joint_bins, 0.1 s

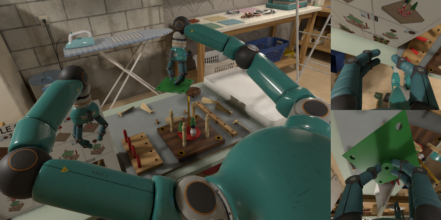R joints 131 50 -68 50 -72 105 30, 633 -138 225, -5 25 -97, -99 -10 3, 18, tips 0 -17 145, 12 19 146, -12 17 146. L joints 138 84 -89 95 -70 98 -44, 522 300 188, 2 1 -100, 8 -100 -1, 24, tips 0 21 145, 12 -20 146, -12 -20 146. Torso joints 345. Base. Camera -109 403 671, 70 -45 -55, -58 -81 -8

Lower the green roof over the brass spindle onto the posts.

137 132 120 140 142 130 121 7 128 128 128 128 128 128 128 128 128 128 128 128 128 128 128 128 50 128 128 128 128 128 128 128 128 128 128 128 128 128
